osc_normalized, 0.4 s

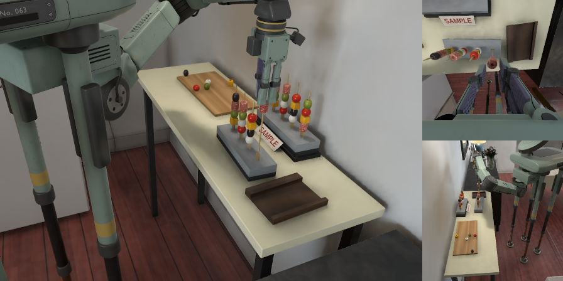R 470 -304 230, 0 0 -100, -51 -86 0, 27. Base. Camera -249 -710 598, 67 52 -53, 63 -78 4

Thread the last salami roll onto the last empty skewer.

[0.000, 0.000, 0.000, 0.000, 0.000, 0.000, 0.85, 0.000, 0.000, 0.000]
